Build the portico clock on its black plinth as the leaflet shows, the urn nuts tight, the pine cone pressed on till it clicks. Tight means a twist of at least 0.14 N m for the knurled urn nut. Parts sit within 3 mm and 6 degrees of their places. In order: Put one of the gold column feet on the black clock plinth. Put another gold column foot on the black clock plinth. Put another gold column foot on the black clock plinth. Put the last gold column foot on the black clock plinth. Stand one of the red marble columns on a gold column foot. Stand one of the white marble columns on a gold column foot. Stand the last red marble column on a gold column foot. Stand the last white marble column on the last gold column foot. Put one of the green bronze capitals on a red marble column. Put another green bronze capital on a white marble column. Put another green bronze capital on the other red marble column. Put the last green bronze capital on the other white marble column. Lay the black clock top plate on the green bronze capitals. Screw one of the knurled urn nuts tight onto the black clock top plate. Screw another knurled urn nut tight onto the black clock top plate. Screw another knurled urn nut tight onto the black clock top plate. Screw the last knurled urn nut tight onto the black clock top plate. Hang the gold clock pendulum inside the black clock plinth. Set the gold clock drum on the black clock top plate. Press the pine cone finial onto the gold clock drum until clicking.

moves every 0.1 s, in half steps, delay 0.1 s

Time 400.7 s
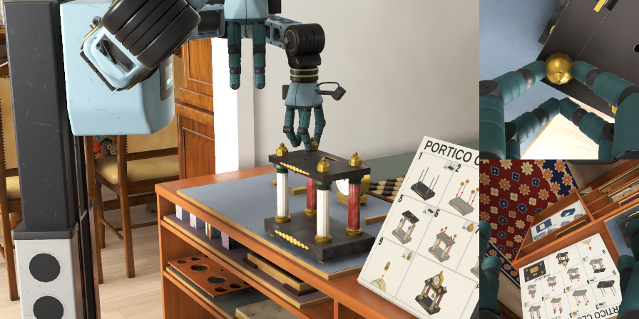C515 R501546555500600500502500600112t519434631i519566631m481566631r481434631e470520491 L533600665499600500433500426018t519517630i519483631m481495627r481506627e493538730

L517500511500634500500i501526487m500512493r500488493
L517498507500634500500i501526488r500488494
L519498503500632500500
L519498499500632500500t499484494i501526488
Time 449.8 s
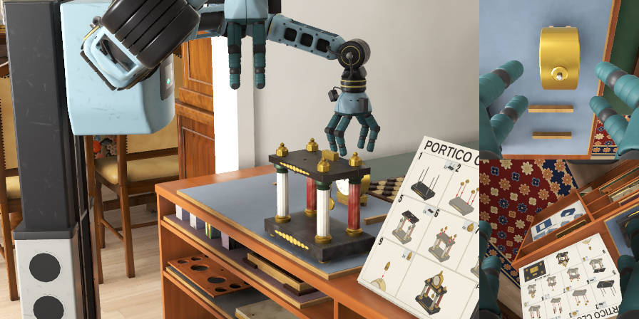C515 R501546555500600500502500600112t519434631i519566631m481566631r481434631e470520491 L565614708499600500588501547061t518538631i519462631m481462631r481538631e495537728

hold
L498498499
hold
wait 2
L499498497
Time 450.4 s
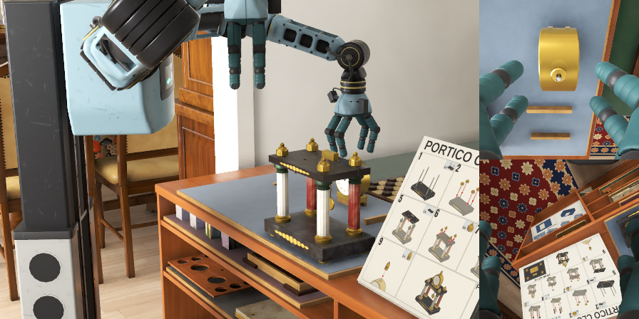C515 R501546555500600500502500600112t519434631i519566631m481566631r481434631e470520491 L565615708500600500588500548061t518538631i519462631m481462631r481538631e494537728

hold
hold
hold
L498518499
L498536499
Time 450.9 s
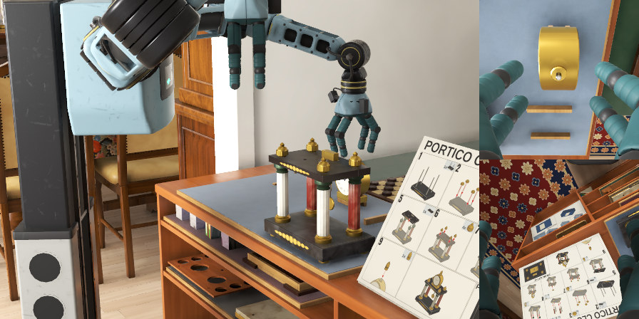C515 R500546555500600500502500600112t519434631i519566631m481566631r481434631e470520491 L565615707500600500588500548061t518538631i519462631m481462631r481538631e495537728

L498548499
L498546499
L496542498
L496536498
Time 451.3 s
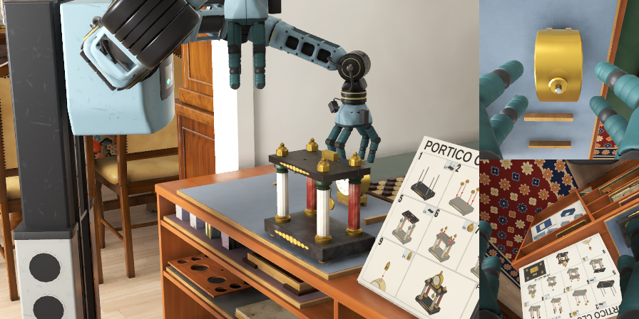C515 R501546555500600500502500600112t519434631i519566631m481566631r481434631e470520491 L565623707500600500588500548061t518538631i519462631m481462631r481538631e497540727

L498528499
L498522499
hold
hold
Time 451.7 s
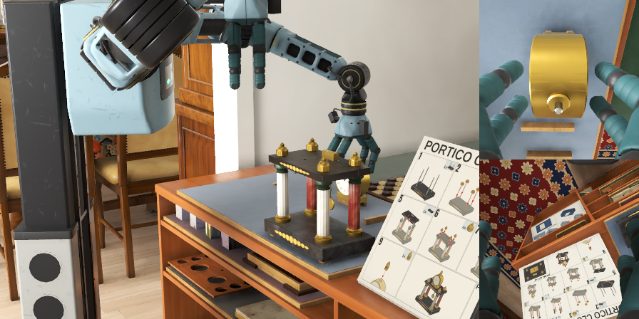C515 R500546555500600500502500600112t519434631i519566631m481566631r481434631e470520491 L565628707500600500588500548061t518538631i519462631m481462631r481538631e498542726

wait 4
L497500501
hold
hold
L497498501
hold
hold
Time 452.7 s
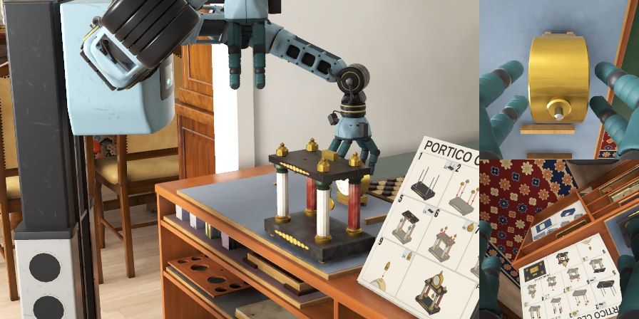C515 R500546555500600500502500600112t519434631i519566631m481566631r481434631e470520491 L565628707500600500588500548061t518538631i519462631m481462631r481538631e497542726

Lt500494500i500506500m500506500r500494500
Lt500488500i500512500m500512500r500488500
Lt500488500i500512500m500512500r500488500
Lt500493500i500508500m500508500r500492500
Lt500492498i500513497m500513497r500487497
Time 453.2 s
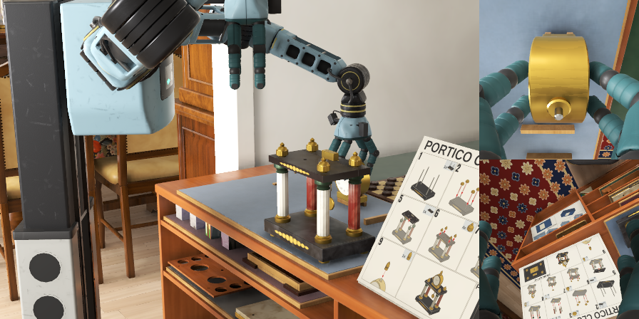C515 R501546555500600500502500600112t519434631i519566631m481566631r481434631e470520491 L565628707500600500588500548041t518528631i519471631m481471632r481529632e497542726

Lt500480493i500531488m500531488r500469488
Lt500468486i500546474m500546474r500454474
Lt500468485i500547472m500547472r500453472
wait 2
L498494499r500455473
L498482499
L496466498
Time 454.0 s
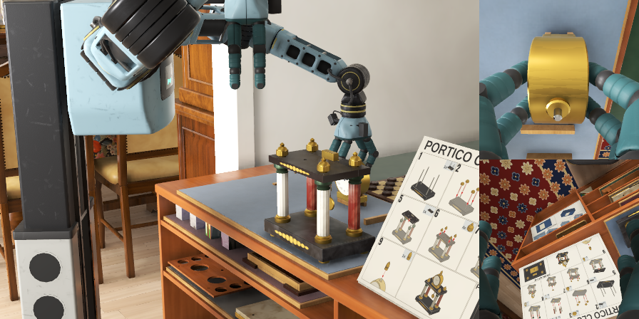C515 R501546555500600500502500600112t519434631i519566631m481566631r481434631e470520491 L565628708500600500588500548037t518526630i519473631m481473631r481526631e497542726

L494444490
L488426480
Re502500501 L484412466e487466511
L478404456e485464510
